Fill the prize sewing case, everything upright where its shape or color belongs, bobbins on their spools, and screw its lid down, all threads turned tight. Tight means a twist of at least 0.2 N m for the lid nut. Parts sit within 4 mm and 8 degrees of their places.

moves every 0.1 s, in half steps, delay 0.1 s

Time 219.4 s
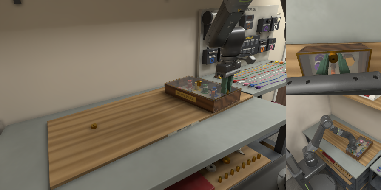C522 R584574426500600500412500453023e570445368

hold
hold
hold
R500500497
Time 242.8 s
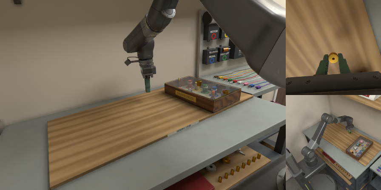C522 R499574452500600499483501598024e526469377

R592480578502434501500
R593480576502434501500
R593480576500434500500
R592482578500434500500
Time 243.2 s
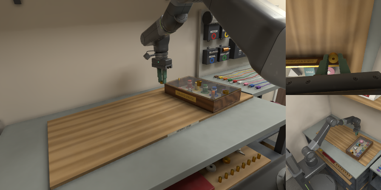C522 R520570469500600500438500578024e537474386

R590484577502436501500
R581490565503442500500
R564498551501452498500
R538510529501470498500
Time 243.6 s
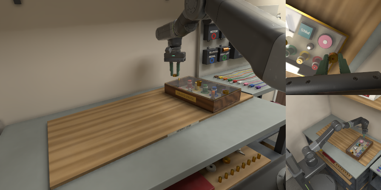C522 R540567486500600500409500541024e547486396

R515518513500488500500
R503512502
hold
hold
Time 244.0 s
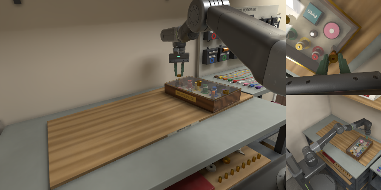C522 R545570490500600499404500528024e549494399

hold
hold
R498498496
R496496495
R495496497
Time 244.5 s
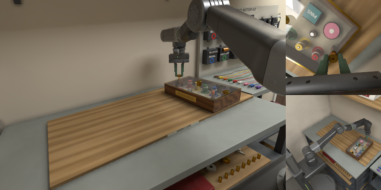C522 R545570490500600499404500529024e549493399

hold
hold
hold
R501506496
R501512496
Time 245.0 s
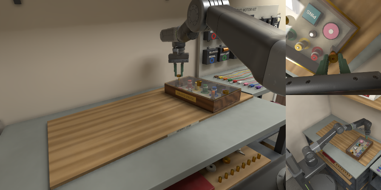C522 R544570490500600499404500528024e549493399

R501516498
R500516497
R501510496
R500502497
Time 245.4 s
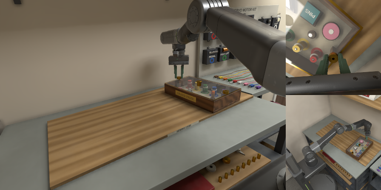C522 R544574490500600499404500529024e549495399

hold
hold
R500502497500542500500
R500502497500586500500
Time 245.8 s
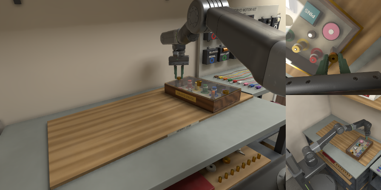C522 R544574490500600499404500529024e549495400

R500502497500604500500
R500502497500604500500
R500502497500604500500
R500502497500606500500
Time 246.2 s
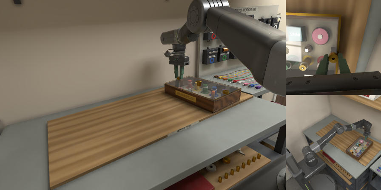C522 R545574490500600500445500583024e549494399

R500502497500606500500
R500502497500606500500
R500502497498606499500
R500502497498604499500
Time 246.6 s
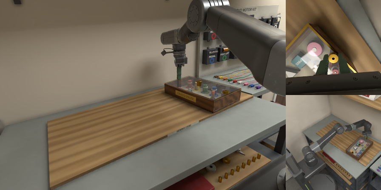C522 R545574490500600500520500598024e549494399

R500502497500604500500
R498502499500606500500
R498502499500606500500
R498502499500606500500
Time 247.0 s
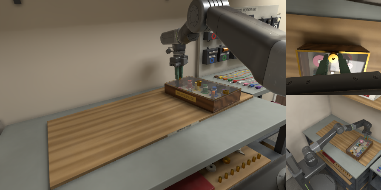C522 R545574490500600500583500555024e549494399

R500502497500606500500
R500502497500604500500
R500502497500604500500
R500502497500606500500
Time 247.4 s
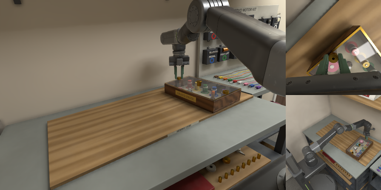C522 R544574490500600500598500480024e549494399

R501502498500606500500
R501502498500606500500
R501502498500606500500
R500502497500604500500
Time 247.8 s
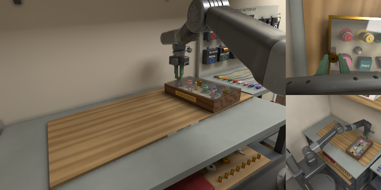C522 R544574490500600500555500417024e549494399

R500502497498604499500
R500502497498606499500
R500502497500606500500
R500502497500606500500
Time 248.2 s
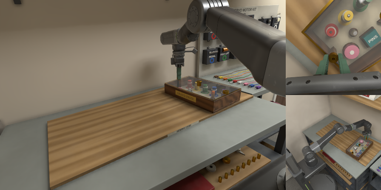C522 R544574490500600500480500402024e549494399

R500502497500606500500
R500502497500598500510
R500502497500562500507
hold
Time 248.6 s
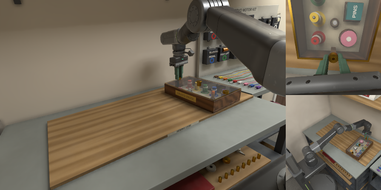C522 R544574490500600500418500443024e549494399

hold
hold
hold
R501496496500494500500
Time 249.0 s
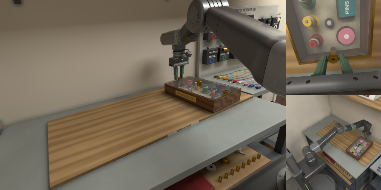C522 R544575490500600500413500451031e549494399

R500498497500458500500
R501498498500418500500
R501498498500398500500
R500498497500396500500
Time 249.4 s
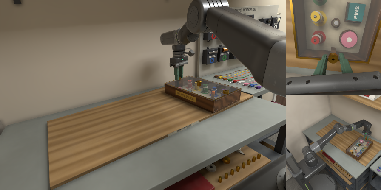C522 R544575490500600500432500426031e549495399

R500498497502396501500
R500498497502396501500
R500498497500396500500
R500498497500396500500
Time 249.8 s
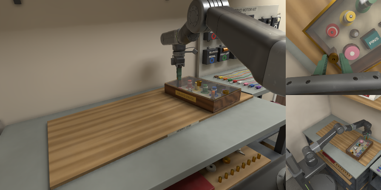C522 R545574490500600500504500400031e549494399

R500498497500396500500
R501498496500396500500
R500498497500396500500
R500498497502396501500
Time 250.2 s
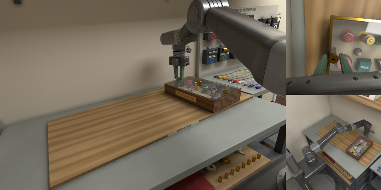C522 R545574490500600499574500432031e549495399

R500498497502396501500
R500498497500396500500
R500498497501396498500
R500498497500396500500
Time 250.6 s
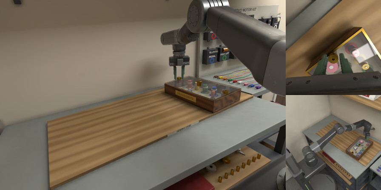C522 R544574490500600500600500504031e549494399

R500496497500396500500
R501498498500396500500
R500498497500396500500
R500500497502396501500
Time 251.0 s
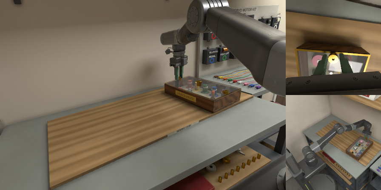C522 R544574490500600500568500574031e549495400

R500500497502396501500
R500498497500396500500
R500496497501396498500
R500498497500396500500
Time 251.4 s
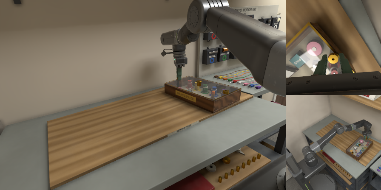C522 R544575490500600500496500600031e549495400

R500498497500396500500
R500498497502396501500
R500498497502396501500
R500498497500404500500
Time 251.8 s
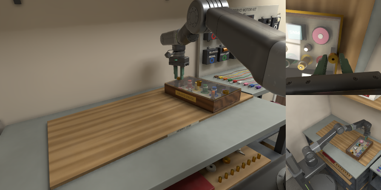C522 R544575490500600500426500568031e549494399

R500498497500440500500
R500498497500478500500
hold
R500498497500500500487
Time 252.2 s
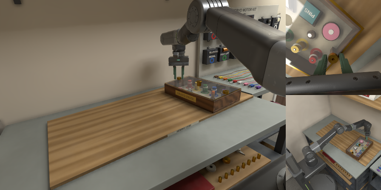C522 R544574490500600500404500527031e549495399

hold
hold
hold
R500498497
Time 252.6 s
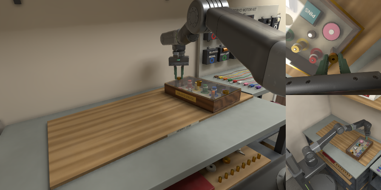C522 R544574490500600499404500527024e549495400

hold
R500498497502500501493
R500498497502500501504
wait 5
R500498497500544500500
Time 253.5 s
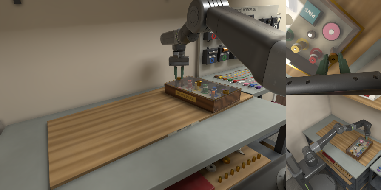C522 R544574490500600500404500527024e549494399

R500498497500588500500
R500498497500604500500
R500498497500604500500
R500498497500604500500
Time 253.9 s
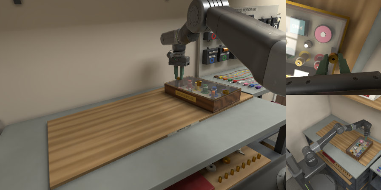C522 R544574490500600500430500571024e549494399

R500498497500604500500
R500498497500604500500
R500498497500600500500
R500498497500576500500
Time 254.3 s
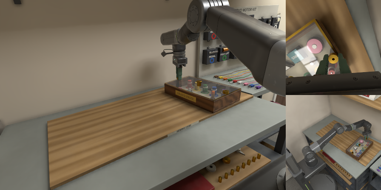C522 R544575490500600500501500600024e549494399

R500498497500550500500
R500498497500536500500
R500498497500534500500
R500498497500534500500
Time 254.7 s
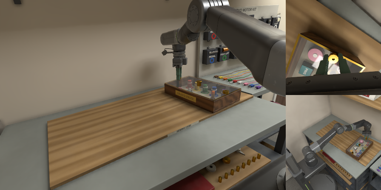C522 R544575490500600500544500590024e549494399

R500498497500538500500
R500498497500564500500
R500498497500586500500
R500498497500572500500
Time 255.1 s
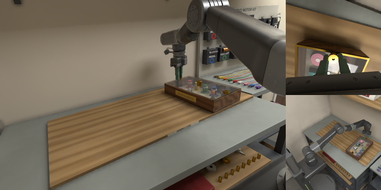C522 R544575490500600500572500569024e549494399

R500498497500548500500
R500498497499536502500
R500498497499534502500
R500498497500534500500
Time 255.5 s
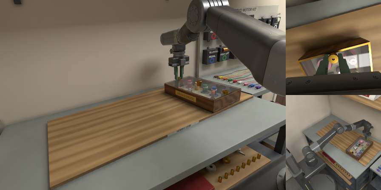C522 R544575490500600500595500533024e549494399

R500498497500540500500
R500498497500564500500
R500498497500590500500
R500498497500602500500
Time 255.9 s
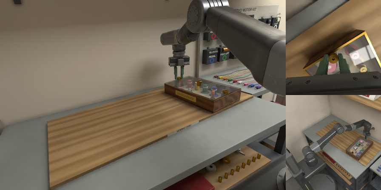C522 R544575490500600500600500497024e549494399

R500498497500598500500
R500498497500574500500
R500498497500550500500
R500498497500538500500
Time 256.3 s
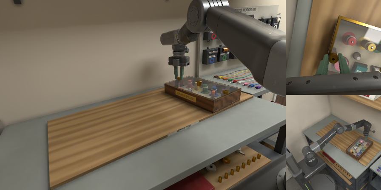C522 R544575490500600500576500435024e549494399

R500498497500534500500
R500498497500534500500
R500498497500538500500
R500498497500562500500
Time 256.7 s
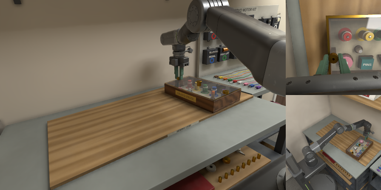C522 R544575490500600500555500417024e549494399

R500498497500584500500
R500498497500572500500
R500498497500550500500
R500498497500538500500
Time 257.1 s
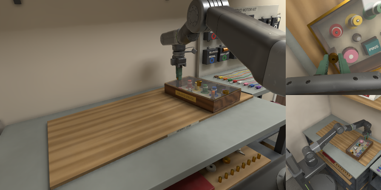C522 R544575490500600500508500400024e549494399

R500498497500534500500
R500498497500534500500
R500498497500540500500
R500498497500564500500
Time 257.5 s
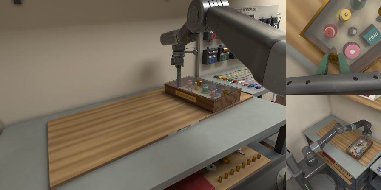C522 R544575490500600500480500402024e549494399

R500498497500588500500
R500498497500600500500
R500498497500596500510
R500498497500562500507
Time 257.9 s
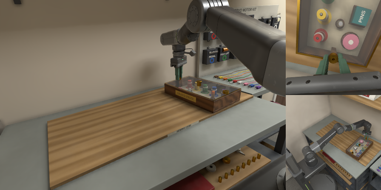C522 R544575490500600500428500430024e549494399

hold
hold
R500498497500498500500
R500498497500486500500
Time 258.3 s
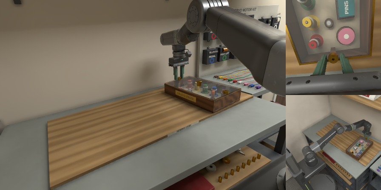C522 R544575490500600500412500452031e549494399

R500498497500472500500
R500498497500466500500
R501498498500464500500
R501498498500464500500
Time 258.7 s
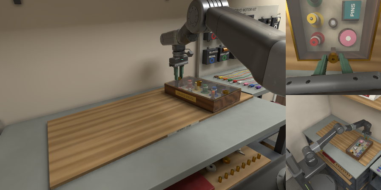C522 R544575490500600500422500438031e549494399

R500498497500462500500
R500498497500438500500
R500498497500410500500
R501498496500398500500
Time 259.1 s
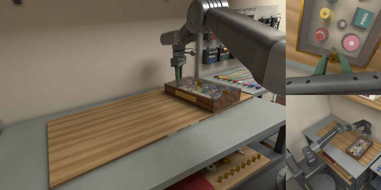C522 R544575490500600500448500415031e549495400

R501498496502396501500
R500498497502396501500
R500498497500402500500
R500498497500426500500
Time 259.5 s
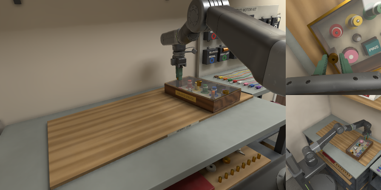C522 R545575490500600500523500403031e549494399

R500496497500450500500
R500496497500462500500
R500498497500466500500
R500498497500466500500
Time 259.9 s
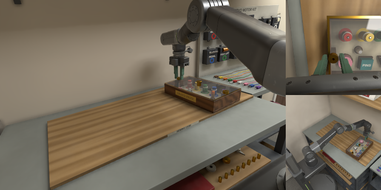C522 R544574490500600500563500422031e549494399

R500498497500462500500
R500498497500438500500
R500498497500412500500
R500498497500398500500
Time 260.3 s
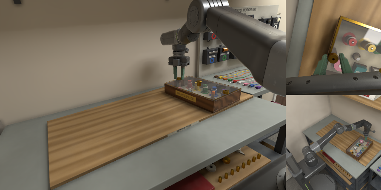C522 R544575490500600500585500448031e549494399

R500498497500396500500
R500498497500396500500
R500498497502396501500
R500498497502396501500
